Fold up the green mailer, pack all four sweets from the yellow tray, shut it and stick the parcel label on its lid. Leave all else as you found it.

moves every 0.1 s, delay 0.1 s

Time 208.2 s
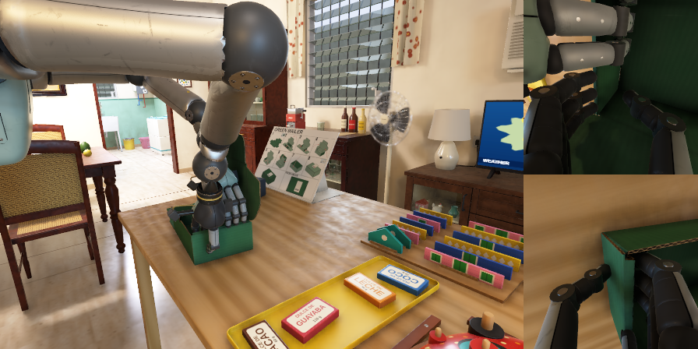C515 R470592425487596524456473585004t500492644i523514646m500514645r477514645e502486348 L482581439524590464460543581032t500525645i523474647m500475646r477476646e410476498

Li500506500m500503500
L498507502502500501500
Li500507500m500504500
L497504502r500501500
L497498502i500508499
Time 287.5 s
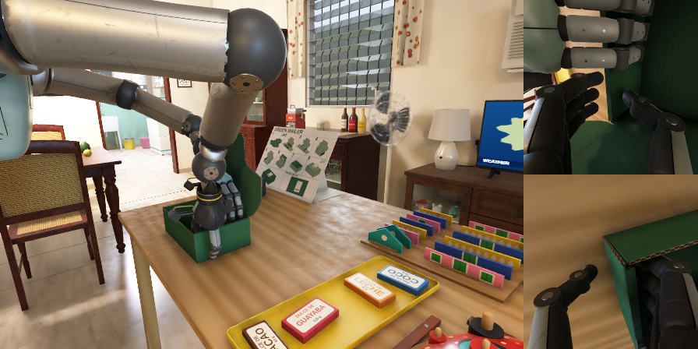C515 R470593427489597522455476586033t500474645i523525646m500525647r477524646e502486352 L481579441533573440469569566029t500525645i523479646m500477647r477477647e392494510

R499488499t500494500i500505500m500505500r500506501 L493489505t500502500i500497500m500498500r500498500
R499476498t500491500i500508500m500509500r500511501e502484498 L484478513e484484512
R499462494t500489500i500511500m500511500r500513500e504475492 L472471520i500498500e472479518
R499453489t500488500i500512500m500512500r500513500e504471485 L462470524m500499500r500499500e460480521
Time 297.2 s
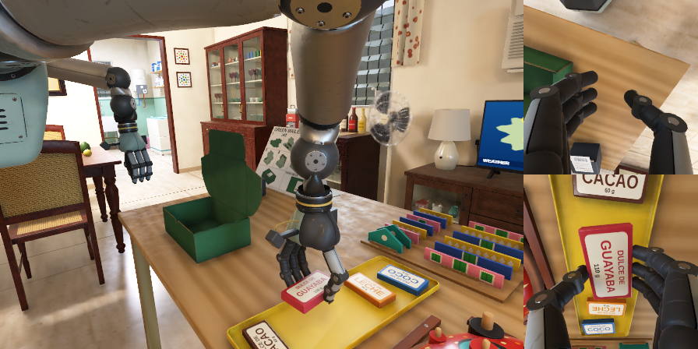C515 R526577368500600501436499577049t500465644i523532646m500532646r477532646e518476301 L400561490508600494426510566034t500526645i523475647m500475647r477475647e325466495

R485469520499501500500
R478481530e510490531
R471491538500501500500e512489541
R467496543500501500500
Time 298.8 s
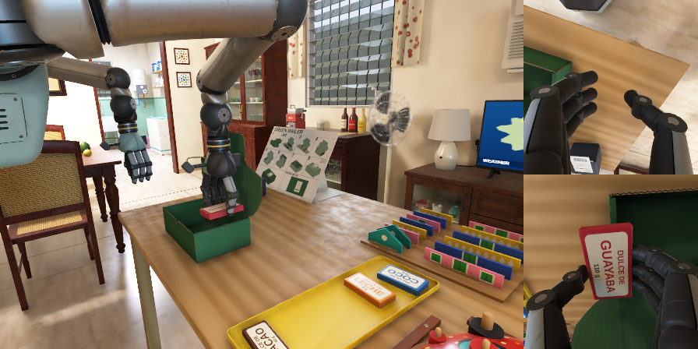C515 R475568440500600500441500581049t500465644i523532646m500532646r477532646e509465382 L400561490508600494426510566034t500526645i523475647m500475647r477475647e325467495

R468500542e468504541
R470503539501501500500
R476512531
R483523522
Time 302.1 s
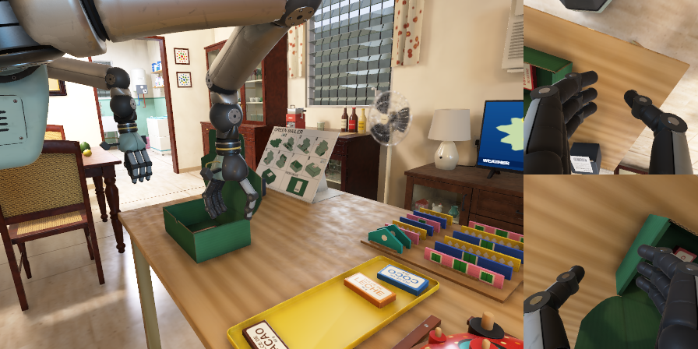C515 R490568419500600501407500536066t500457645i523541646m500541646r477541646e520462357 L400561490508600494426510566034t500526645i523475647m500475647r477475647e325467495

R548499461500479500500e509498452
R555500469499479500500e506500458
R559500477499478500500e504507466
R561501480500478500500
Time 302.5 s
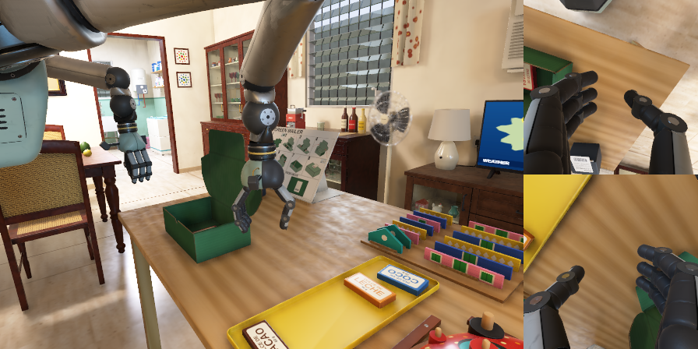C515 R512568403500600500400500505066t500457645i523541646m500541646r477541646e523462337 L400561490508600494426510566034t500526645i523475647m500475647r477475647e325467495

R562501480500478500500
R562500481500478499500
R561501481500479499500e501508493
R559502481500479499500
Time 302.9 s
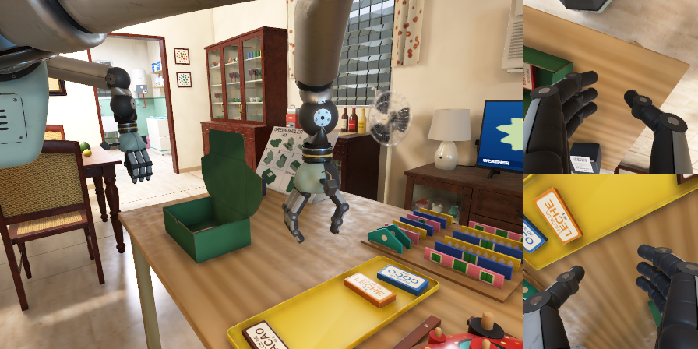C515 R540568395499600500404500473066t500457645i523541646m500541646r477541646e523465329 L400561490508600494426510566034t500526645i523475647m500475647r477475647e325466495

R551508484500482499500
R540515488500486499500e502515509
R522525493500492499500e502519510
R506530497500497499500
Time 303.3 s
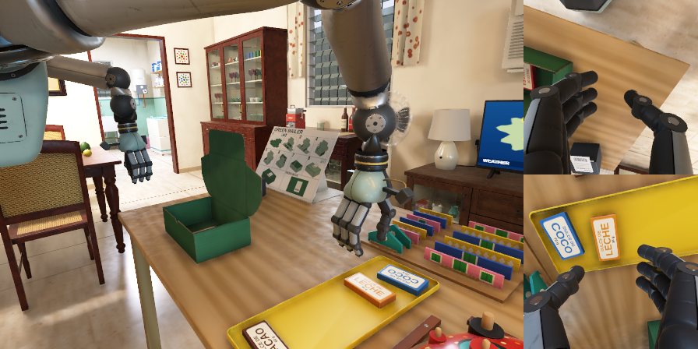C515 R560574388499600500413500451067t500457645i523541646m500541646r477541646e524470332 L400561490508600494426510566034t500526645i523475647m500475647r477475647e325466495

R499520500
hold
hold
hold
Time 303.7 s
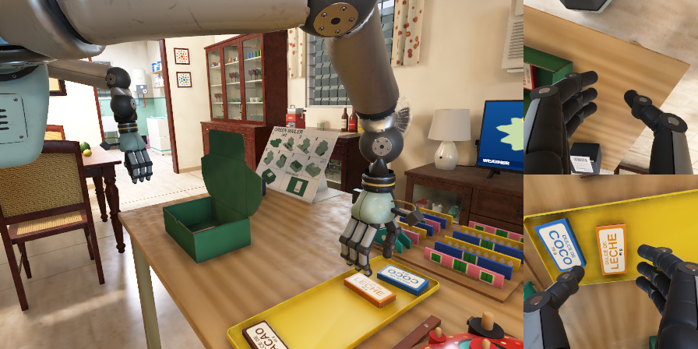C515 R561581388500600500414500450067t500457645i523541646m500541646r477541646e524473333 L400561490508600494426510566034t500526645i523475647m500475647r477475647e325467495

R499499499
hold
R498508500500499500500
R496522501
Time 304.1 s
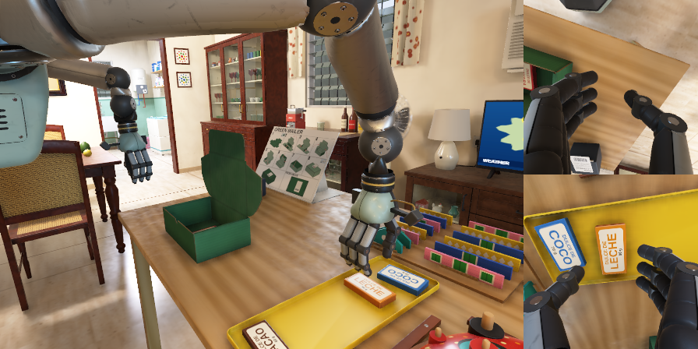C515 R561582388500600500414500449067t500457645i523541646m500541646r477541646e524474333 L400561490508600494426510566034t500526645i523475647m500475647r477475647e325467495

R495530502500499500500
R496530502
R498524500
R499518499
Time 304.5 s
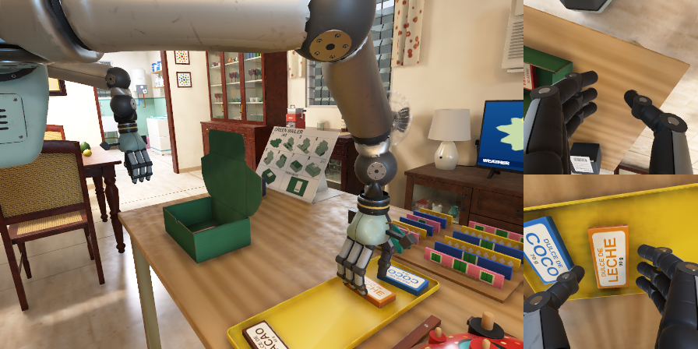C515 R559595389500600500414500448067t500457645i523541646m500541646r477541646e524480338 L400561490508600494426510566034t500526645i523475647m500475647r477475647e325467495

R499511499
R499504500
hold
Ri500500501m500500501
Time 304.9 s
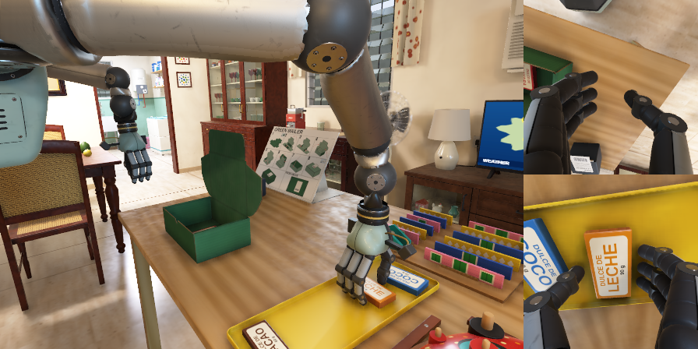C515 R560598389500600500414500448067t500457645i523541646m500541646r477541646e524482339 L400561490508600494426510566034t500526645i523475647m500475647r477475647e325467495

Rr500501501
Rt500504501i500496501m500496501r500496501
Rt500505500i500495500m500495500r500495500
Rt500505500m500495500r500495500
Rt500505500i500495500m500495500r500495500
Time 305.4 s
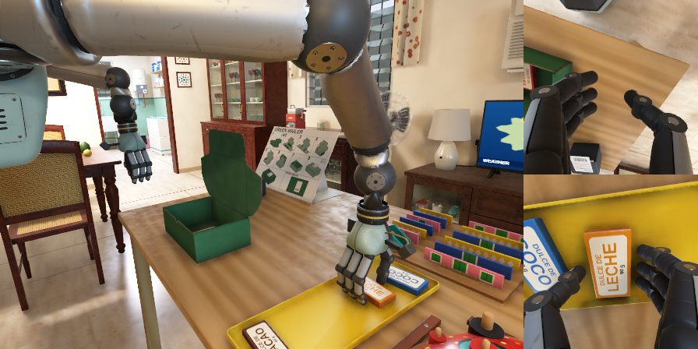C515 R559597389500600500414500448061t500460645i523538646m500539646r477538646e524482339 L400561490508600494426510566034t500526645i523475647m500475647r477475647e325467495

Rt500505500i500495500m500495500r500495500
Rt500505500i500495500r500495500
Rt500505500i500495500m500495500r500495500
Rt500505500i500495500m500495500r500495500
Rt500505500i500495500m500495500r500495500
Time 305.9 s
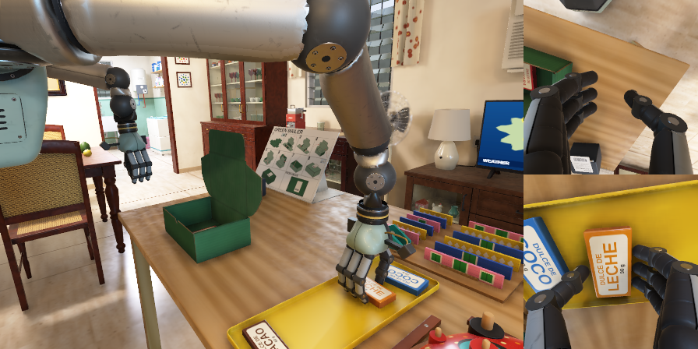C515 R559597389500600500414500448053t500464645i523534646m500535647r477534647e524482339 L400561490508600494426510566034t500526645i523475647m500475647r477475647e325467495

Rt500505500i500495500m500495500r500495500
Rt500505500i500495500m500495500r500495500
Rt500500499i500500501m500495500r500500501
Rt500501500i500499500m500499500r500499500
Rt500510498i500495499m500496499r500495499
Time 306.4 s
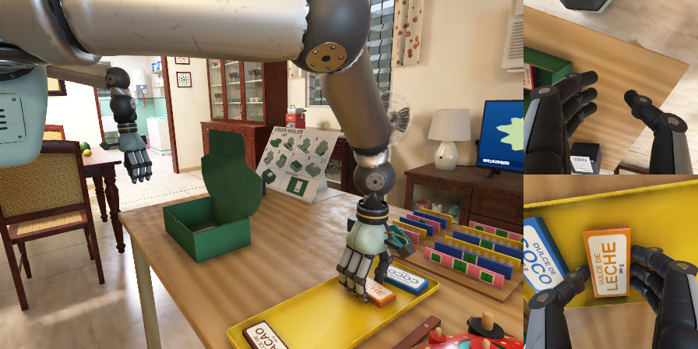C515 R559597389500600500414500449048t500465645i523531647m500531647r477531647e524482339 L400561490508600494426510566034t500526645i523475647m500475647r477475647e325467495

Rt500520495i500491498m500492498r500491498
Rt500526492i500487497m500488497r500487497
R499502498
Ri500487497m500487497r500487497
hold
R499503498
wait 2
R499490498
R499476498
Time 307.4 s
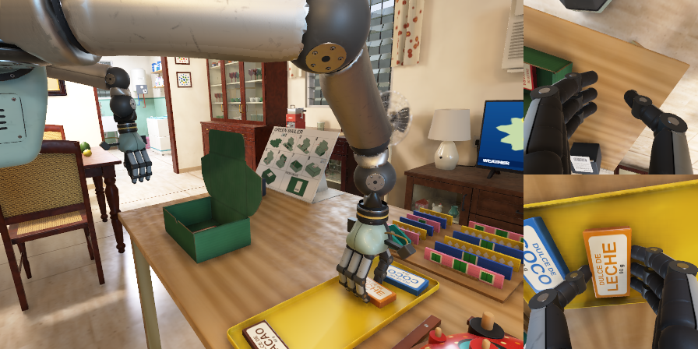C515 R559597389500600500414500448044t500468644i523530646m500530646r477530646e524481338 L400561490508600494426510566034t500526645i523475647m500475647r477475647e325467495

R500459500
R498449499e500473491 Le502500500
R494449501500502500500
R487455503499504500500
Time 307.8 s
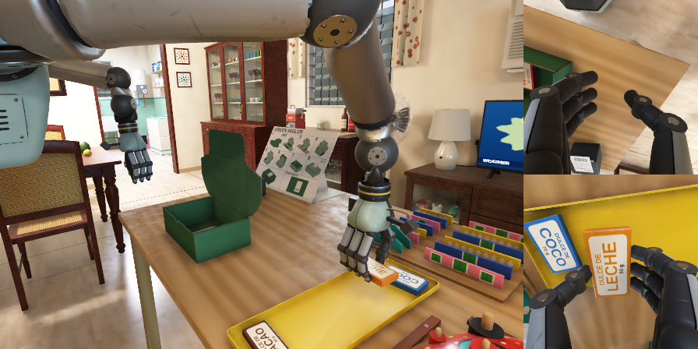C515 R559580389500600501414501449044t500468644i523530646m500530646r477530646e524471332 L400561490508600494426510566034t500526645i523475647m500475647r477475647e325467495

R476469506499508500500
R465481511500512500500
R455491512500516500500
R449496514500518500500
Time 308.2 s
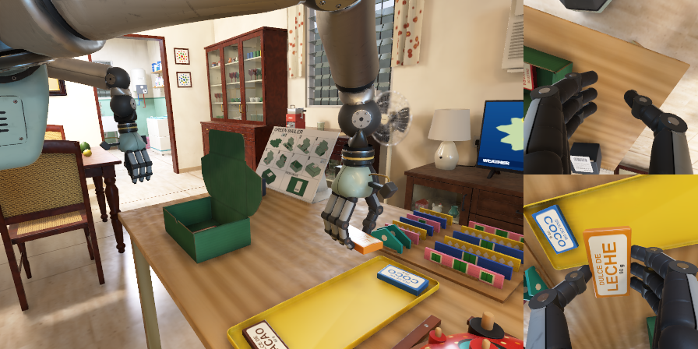C515 R547568393501600500408501462044t500468644i523530646m500530646r477530646e524468328 L400561490508600494426510566034t500526645i523475647m500475647r477475647e325467495

R446499515500518501500e501501509
R446499515500518501500e501499514
R446500515500519500500e500500520
R447500514500519500500
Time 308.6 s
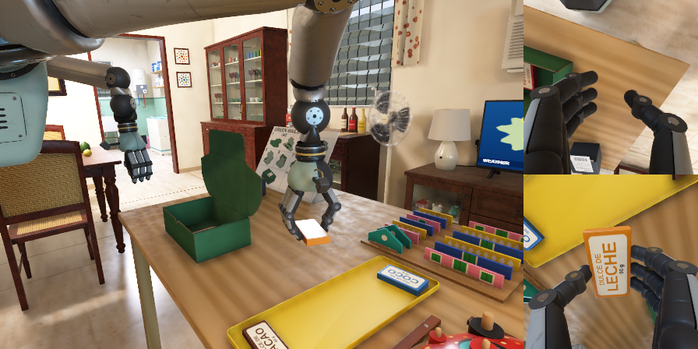C515 R524568400501600500401501489044t500468644i523530646m500530646r477530646e524468333 L400561490508600494426510566034t500526645i523475647m500475647r477475647e325466495

R449499515500518501500
R449498518500518501500
R452499523500519500500
R457499529500519500500e493499546
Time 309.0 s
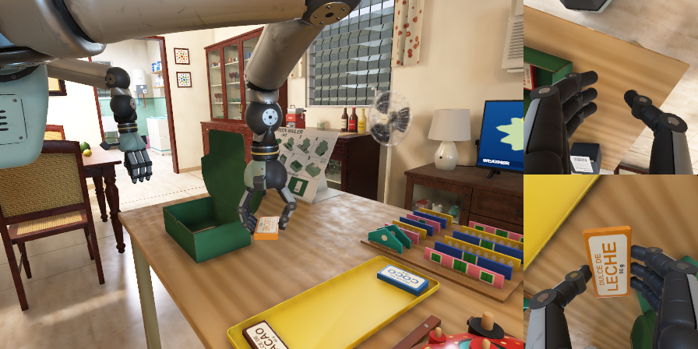C515 R502568408501600500401501516044t500468644i523530646m500530646r477530646e523469346 L400561490508600494426510566034t500526645i523475647m500475647r477475647e325466495

R461500536500519501500e488491552
R465499541500518500500e484492554
R467499543500518500500e481501552
R467499542501518500500e478497548
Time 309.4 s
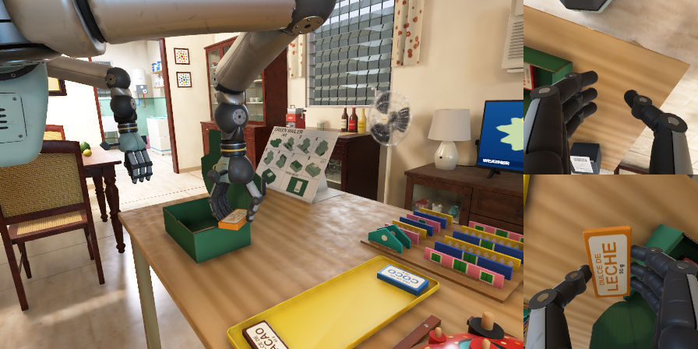C515 R486568425501600499410501543044t500468644i523530646m500530646r477530646e517467369 L400561490508600494426510566034t500526645i523475647m500475647r477475647e325466495

R468499542501518500500e473494548
R468498541500518500500e472501545
R467498542501518500500e469506543
R468502541501518500500e466503541
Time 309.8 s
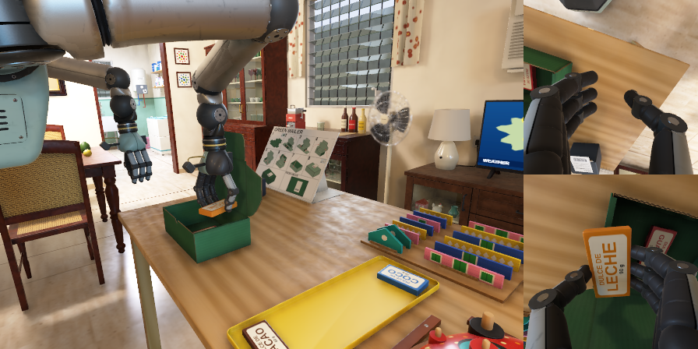C515 R472568444500600499425501566044t500468644i523530646m500530646r477530646e505467389 L400561490508600494426510566034t500526645i523475647m500475647r477475647e325466495

R473508536501516500500e467501535
R478515529501512500500
R486529517501508500500
R493539508501504500500
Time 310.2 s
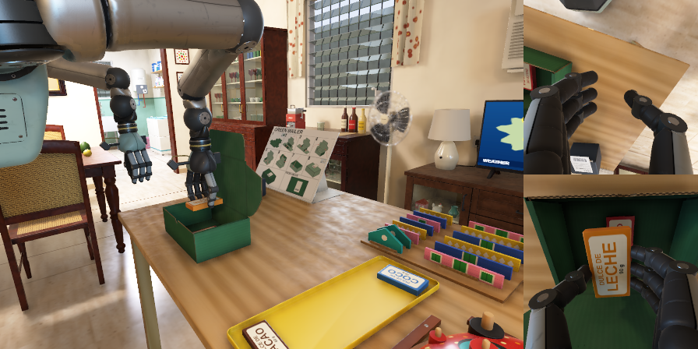C515 R461573459500600499440501580044t500468644i523530646m500530646r477530646e493471402 L400561490508600494426510566034t500526645i523475647m500475647r477475647e325466495

R498541501
R500536499
R501528498
R500521498
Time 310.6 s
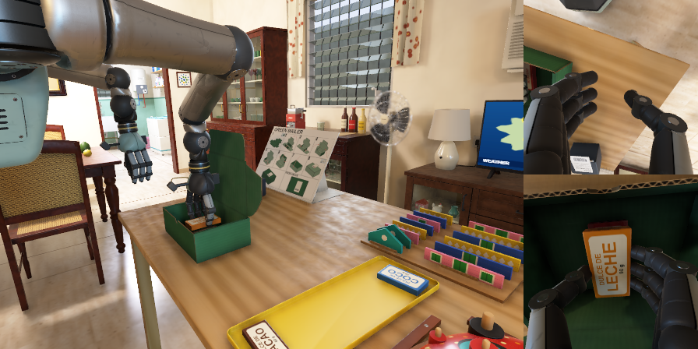C515 R460590460500600500442500582044t500468644i523530646m500530646r477530646e490482404 L400561490508600494426510566034t500526645i523475647m500475647r477475647e325466495

R500511498
hold
hold
hold
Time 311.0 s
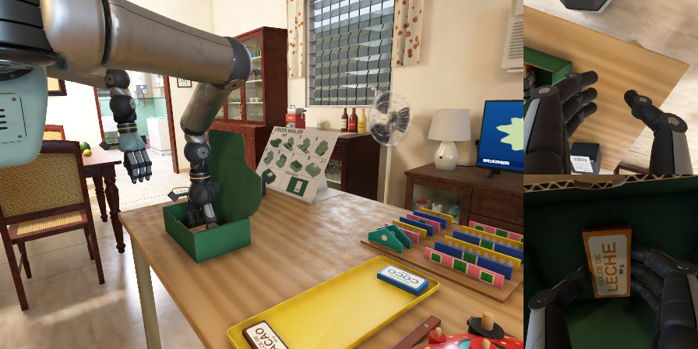C515 R460594460500600500442500582044t500468644i523530646m500530646r477530646e490484404 L400561490508600494426510566034t500526645i523475647m500475647r477475647e325466495

Rt500512497i500494499m500494499r500493499
Rt500500501i500499500m500499500r500499500
R500501499t500499500i500501500m500501500r500501500
hold
Rt500500499i500501500m500501500r500501500
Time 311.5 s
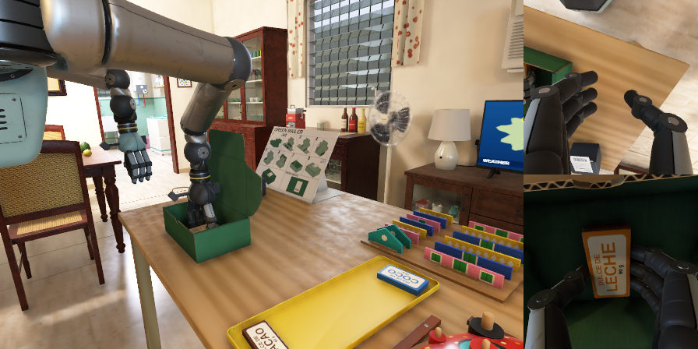C515 R460594461500600500442500582048t500465645i523531646m500531646r477531646e489484404 L400561490508600494426510566034t500526645i523475647m500475647r477475647e325466495

Ri500502500m500502500r500502500
Rt500496500i500505500m500506500r500506500
Rt500491500i500509500m500509500r500509500
hold
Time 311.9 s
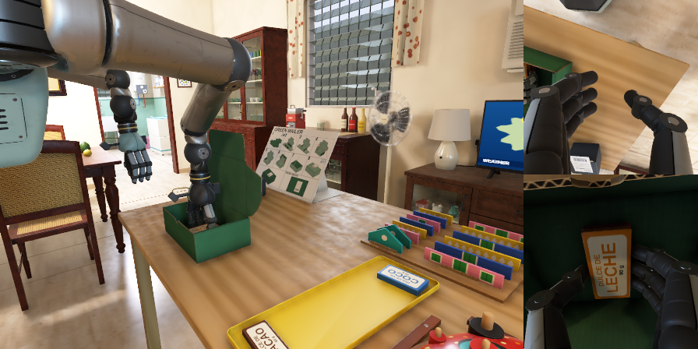C515 R460594460500600500442500582055t500463645i523535646m500536646r477536646e489484404 L400561490508600494426510566034t500526645i523475647m500475647r477475647e325466495

Rt500494500
Rt500498500
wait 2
R501498498
R501490498
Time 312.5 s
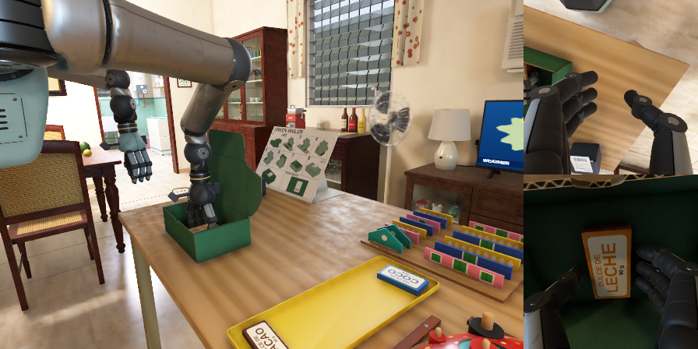C515 R460594460500600500442500582065t500458644i523540646m500540646r477540646e490484404 L400561490508600494426510566034t500526645i523475647m500475647r477475647e325466495

R500475499
R500460498
R502449496500499500500
R509452487500495500500
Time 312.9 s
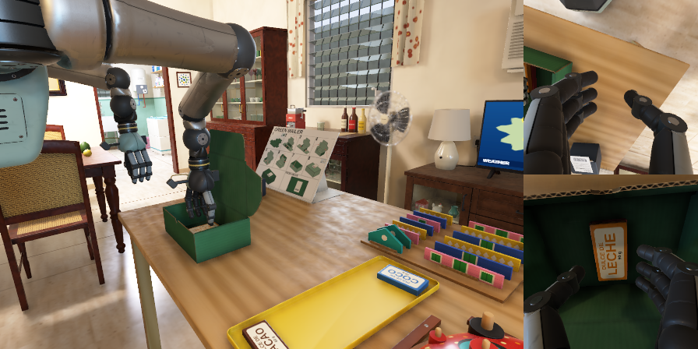C515 R460579460500600501442500581065t500458644i523540646m500540646r477540646e493475402 L400561490508600494426510566034t500526645i523475647m500475647r477475647e325466495

R518465474499489500500
R528481461499483500500e528479470
R535491452499479501500e534484460
R538497447499477501500e534487454
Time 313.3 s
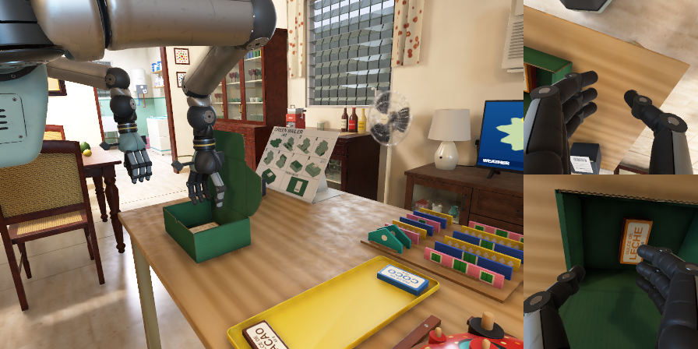C515 R471569445500600500424500566065t500458644i523540646m500540646r477540646e506465388 L400561490508600494426510566034t500526645i523475647m500475647r477475647e325466495

R539498446500476500500
R538498447500476500500
R538498447499475500500
R540499451499476500500e518492448
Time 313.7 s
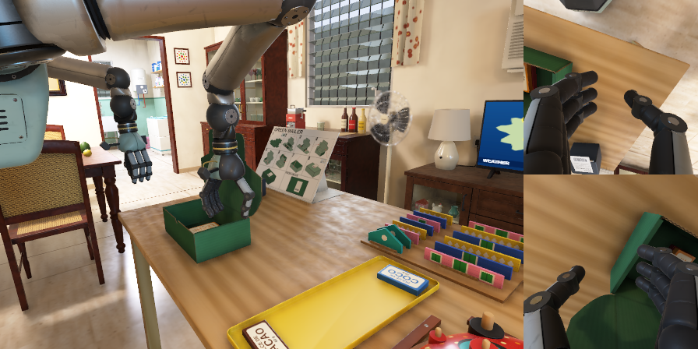C515 R488568422500600501406500534065t500458644i523540646m500540646r477540646e518462364 L400561490508600494426510566034t500526645i523475647m500475647r477475647e325466495

R544499455499477500500
R549499465500478500500
R556500477500479500500e508506460
R561500486499480500500e505508473
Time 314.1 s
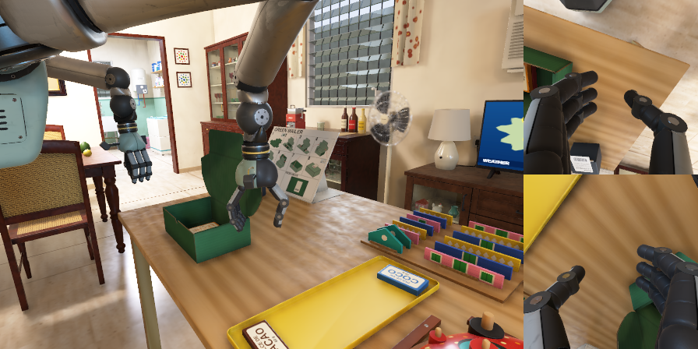C515 R509568407500600501400500501065t500458644i523540646m500540646r477540646e523461342 L400561490508600494426510566034t500526645i523475647m500475647r477475647e325466495

R563501490499481500500e502504486
R564501492500481500500e501505492
R564500492500480499500e501507498
R562500491500481499500e501507504
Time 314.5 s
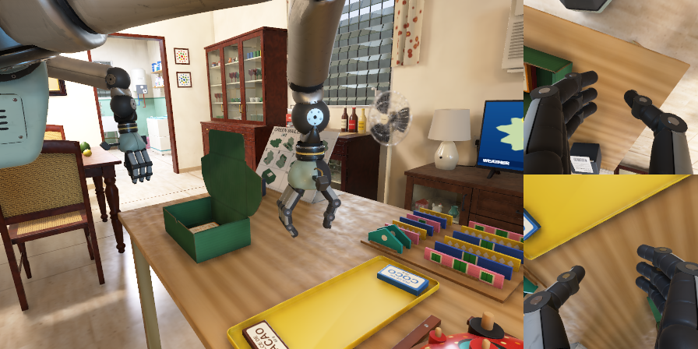C515 R537569402499600500404499472065t500458644i523540646m500540646r477540646e523464337 L400561490508600494426510566034t500526645i523475647m500475647r477475647e325466495

R563499491500481499500e501510509
R564500491500481499500
R564500492500481499500e499514526
R558504493500482499500
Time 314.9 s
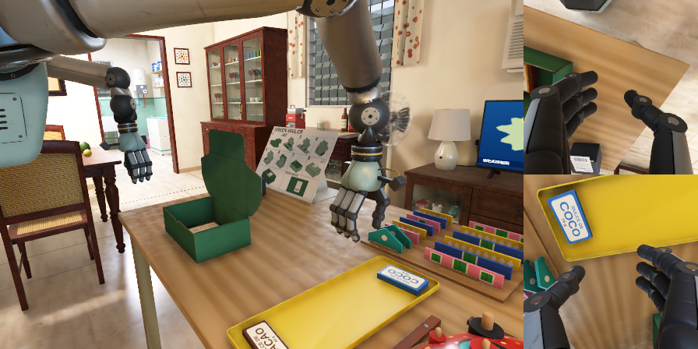C515 R565569398499600500415499447065t500458644i523540646m500540646r477540646e524468344 L400561490508600494426510566034t500526645i523475647m500475647r477475647e325466495

R547511494500485499500
R532520496500490499500e492528536
R513529498500495499500e493531525
R502527499
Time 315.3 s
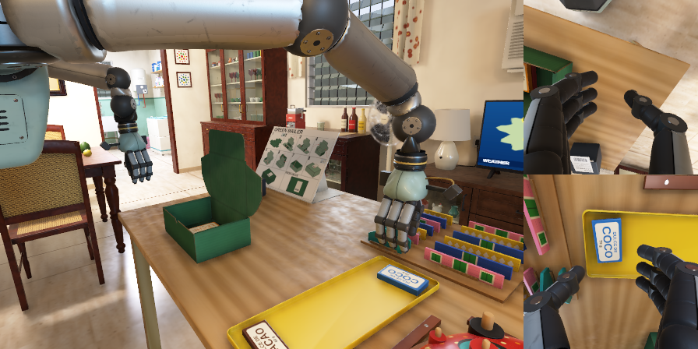C515 R580578396499600500425499434065t500458644i523540646m500540646r477540646e521479357 L400561490507600494426510566034t500526645i523475647m500475647r477475647e325466495

R499512500
hold
hold
hold
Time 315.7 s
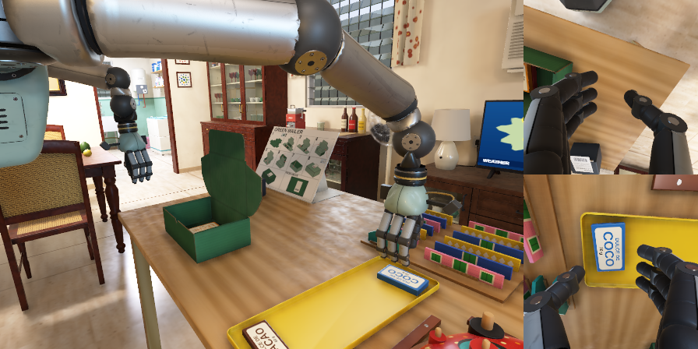C515 R580581396500600500425500434065t500458644i523540646m500540646r477540646e521481358 L400561490508600494426510566034t500526645i523475647m500475647r477475647e325466495

hold
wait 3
R497514498501502500500
R496529498501503500500
R497532498
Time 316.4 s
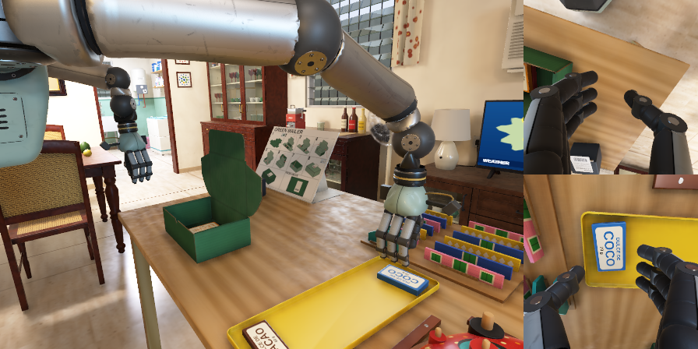C515 R580586396500600500424500435065t500458644i523540646m500540646r477540646e520485359 L400561490508600494426510566034t500526645i523475647m500475647r477475647e325466495

R499525499500501499500
R498519499
R498515499
R498507499
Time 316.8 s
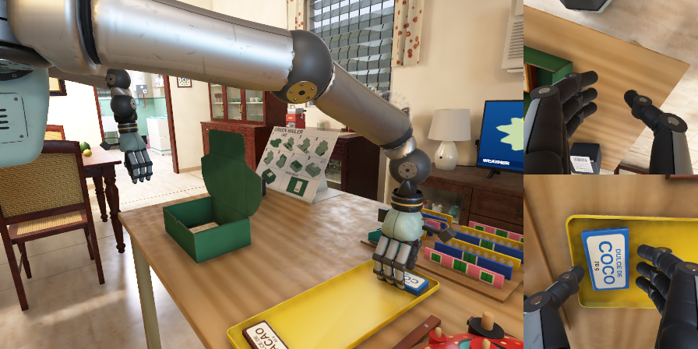C515 R579596396500600500423500436065t500458644i523540646m500540646r477540646e518493363 L400561490508600494426510566034t500526645i523475647m500475647r477475647e325466495

hold
R499500499i500501501m500501501
Rr500501501
hold
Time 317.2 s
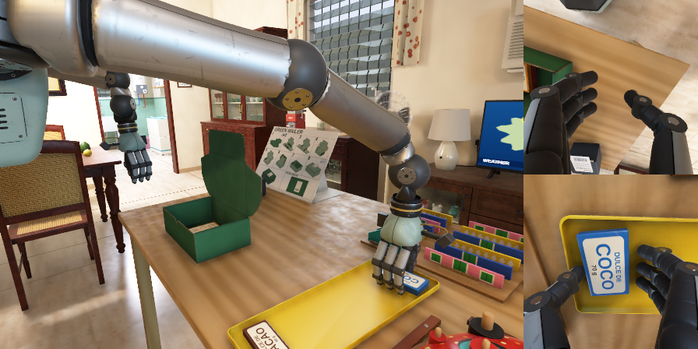C515 R579598396500600500423500436065t500458645i523541646m500541646r477541646e517493364 L400561490508600494426510566034t500526645i523475647m500475647r477475647e325466495

Rt500502500i500498500m500498500r500498500
Rt500505500i500495500m500495500r500495500
R499501499
R499501499t500505500i500495500m500495500r500495500
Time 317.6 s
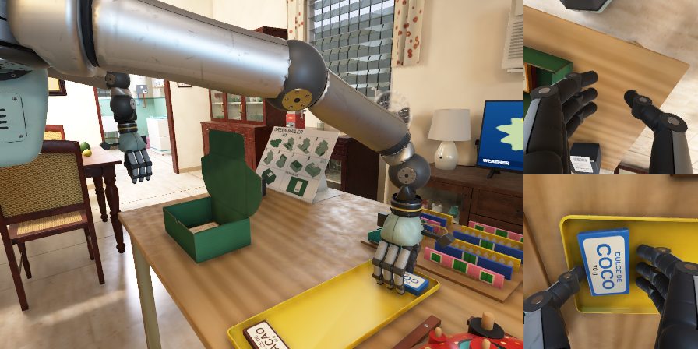C515 R579597396500600500423500437060t500461645i523538647m500539647r477539646e517493364 L400561490508600494426510566034t500526645i523475647m500475647r477475647e325466495

Rt500505500i500495500m500495500r500495500
Rt500505500i500495500m500495500r500495500
R499501499t500505500i500495500m500495500r500495500
Rt500499500i500495500m500495500r500495500
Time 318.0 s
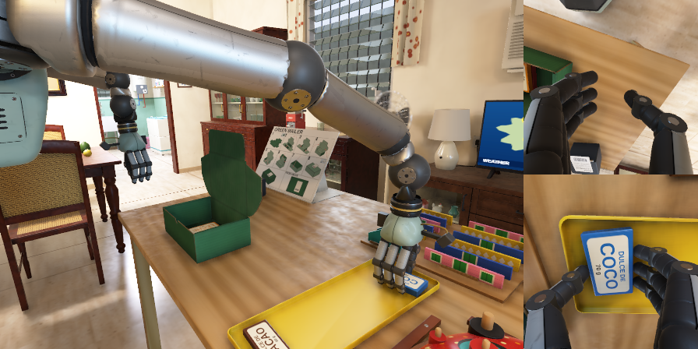C515 R579597396500600500423500436052t500464645i523534647m500535647r477535646e517494364 L400561490508600494426510566034t500526645i523475647m500475647r477475647e325466495

Rt500499500i500495500m500499500r500501500
Rt500505500i500498500m500498500r500498500
Rt500516497i500495499m500494499r500494499
Rt500525494i500490498m500489498r500489498
Rt500525493i500488498m500487498r500487498
Rt500524493i500486498m500486498r500485498
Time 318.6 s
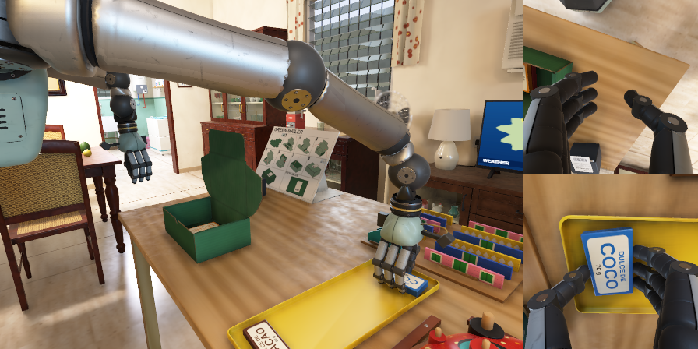C515 R579597396500600500423500436049t500467645i523533646m500534647r477535646e517493364 L400561490508600494426510566034t500526645i523475647m500475647r477475647e325466495

Ri500486497
hold
Rm500486497
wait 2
R499489499
R499474499
R500458499
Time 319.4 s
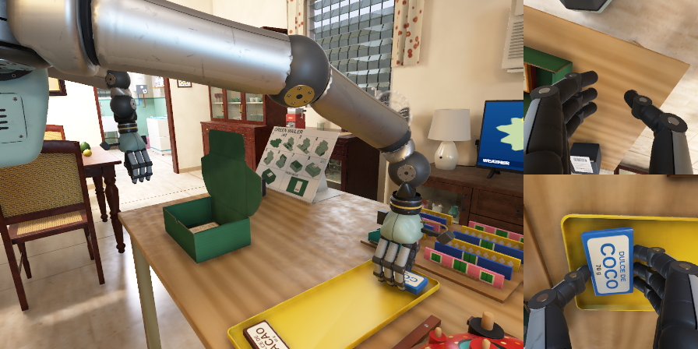C515 R579593396500600500423500436049t500467645i523533646m500534646r477534647e519489361 L400561490508600494426510566034t500526645i523475647m500475647r477475647e325466495

R497449498
R492449499500502500500
R485455500500504500500
R473470502500507501500
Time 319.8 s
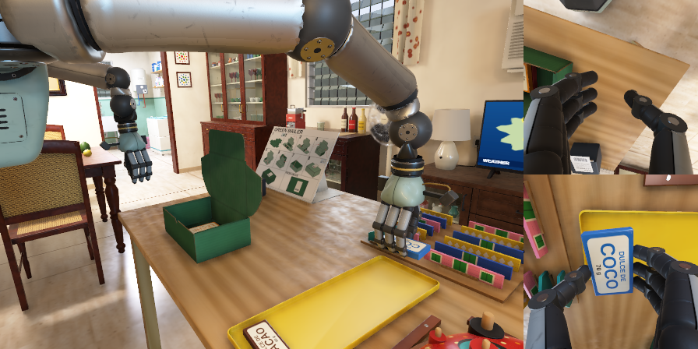C515 R577572397501600501421501439049t500467645i523533646m500534646r477534647e523474350 L400561490508600494426510566034t500526645i523475647m500475647r477475647e325466495

R461482503500511501500
R452492504500514501500
R446496506500515500500
R444499507500516500500e501499485
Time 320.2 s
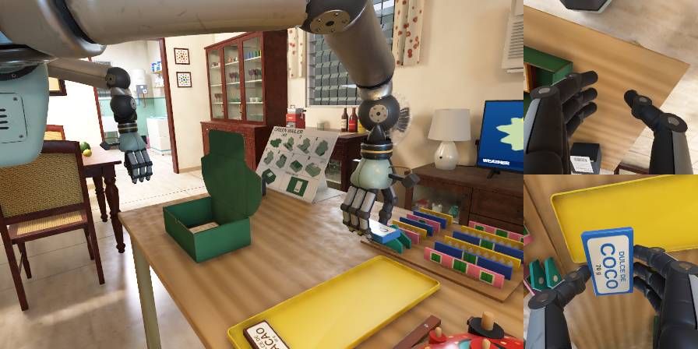C515 R557567399501600501411501455049t500467645i523533646m500534646r477534647e524471337 L400561490508600494426510566034t500526645i523475647m500475647r477475647e325466495

R444500507500516501500e500500493
R443500507500516501500e500497497
R443500506500516501500e499495504
R444498506500516501500e500497505
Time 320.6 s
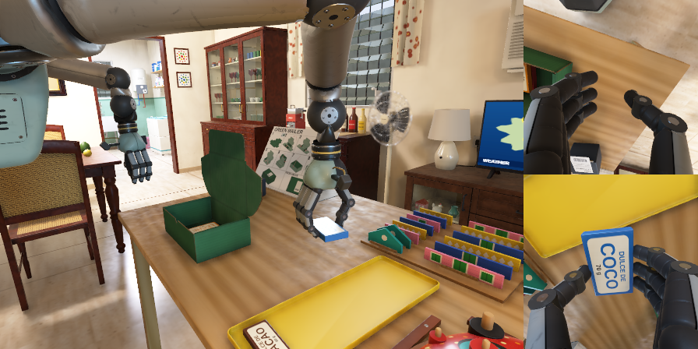C515 R533568403501600501403501478049t500467645i523533646m500534646r477534647e524469334 L400561490508600494426510566034t500526645i523475647m500475647r477475647e325466495

R445499506500516501500e500503509
R445499507500516501500e500502514
R445500507500517501500e498498522
R448499512500517500500e497492530
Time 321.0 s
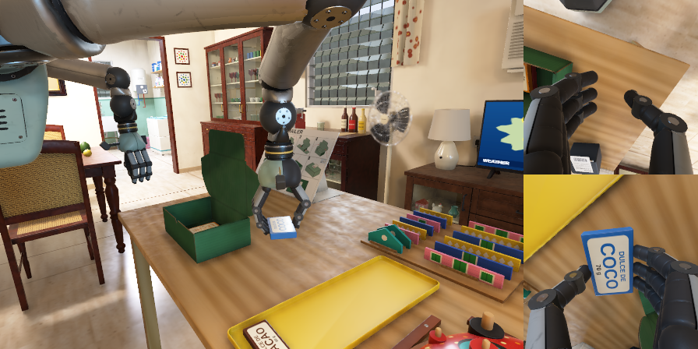C515 R509568406501600501400500502049t500467645i523533646m500534646r477534647e524469340 L400561490508600494426510566034t500526645i523475647m500475647r477475647e325466495

R452499519500517500500e496496536
R457499528500519501500e492501544
R461500535500520501500e488501550
R465499541500520500500e483494554
